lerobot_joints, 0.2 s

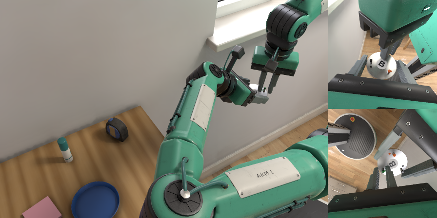R joints 141 -6 -106 103 139 -65 142, 341 157 1052, 0 0 -100, 78 62 0, 17. L joints -28 105 32 135 157 -51 108, 357 184 1044, -14 -85 -51, -99 16 1, 74. Torso joints 542. Camera -17 772 1645, 56 -40 -73, -58 -81 0
{"right_j1.pos": 140.5, "right_j2.pos": -6.1, "right_j3.pos": -105.8, "right_j4.pos": 103.2, "right_j5.pos": 139.3, "right_j6.pos": -65.0, "right_j7.pos": 141.8, "right_grip.pos": 15, "left_j1.pos": -28.3, "left_j2.pos": 104.9, "left_j3.pos": 32.3, "left_j4.pos": 134.7, "left_j5.pos": 156.7, "left_j6.pos": -50.6, "left_j7.pos": 108.4, "left_grip.pos": 67, "t1.pos": 541.6}

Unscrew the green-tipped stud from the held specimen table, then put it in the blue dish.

{"right_j1.pos": 142.2, "right_j2.pos": -6.3, "right_j3.pos": -107.0, "right_j4.pos": 103.6, "right_j5.pos": 140.9, "right_j6.pos": -63.5, "right_j7.pos": 149.0, "right_grip.pos": 15, "left_j1.pos": -28.3, "left_j2.pos": 104.9, "left_j3.pos": 32.4, "left_j4.pos": 134.7, "left_j5.pos": 156.8, "left_j6.pos": -50.6, "left_j7.pos": 108.4, "left_grip.pos": 58, "t1.pos": 541.6}
